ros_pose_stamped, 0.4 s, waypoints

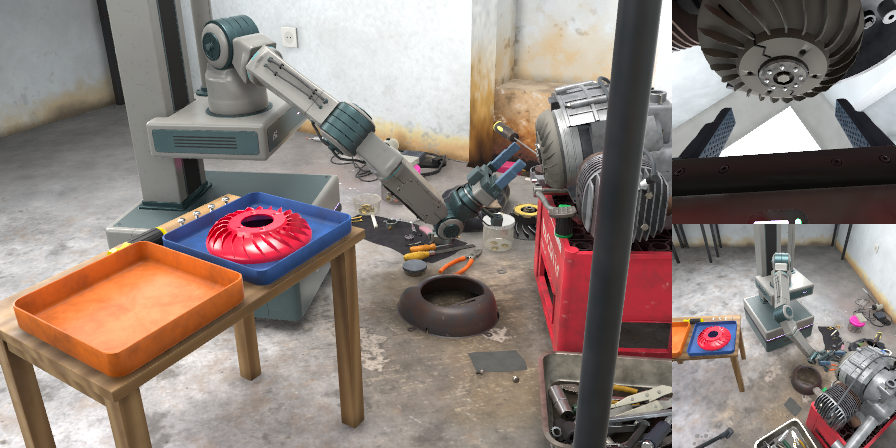R 726 -14 396, 69 8 72, -13 99 1, 105. Base. Camera 746 -1589 952, -25 87 -42, 97 25 -6
pose: {position: {x: 0.7262, y: -0.0141, z: 0.3958}, orientation: {x: -0.018, y: 0.371, z: 0.061, w: 0.926}}
gripper: {position: 0.1052}
base: {forward: 0.0000, left: 0.0000, turn_left: 0.000}

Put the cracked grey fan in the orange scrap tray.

pose: {position: {x: 0.7703, y: -0.0068, z: 0.4023}, orientation: {x: 0.028, y: 0.374, z: 0.092, w: 0.923}}
base: {forward: 0.0001, left: 0.0000, turn_left: 0.000}
